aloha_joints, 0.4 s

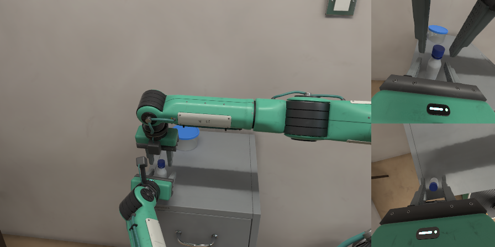R joints 79 -22 -70 25 -131 91 92, 743 130 99, 18 -19 -97, -73 -68 0, 46. L joints 29 21 -24 81 81 -40 128, 750 122 40, 61 -75 -26, -77 -63 1, 60. Torso joints 547. Camera 48 561 673, 70 -53 -48, -60 -80 0
[0.509, 0.371, -0.426, 1.413, 1.415, -0.703, 2.227, 0.54, 1.383, -0.386, -1.219, 0.440, -2.293, 1.595, 1.610, 0.41, 0.547]

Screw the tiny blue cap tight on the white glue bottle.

[0.461, 0.445, -0.393, 1.525, 1.417, -0.728, 2.287, 0.54, 1.380, -0.244, -1.166, 0.751, -2.275, 1.649, 1.694, 0.41, 0.547]
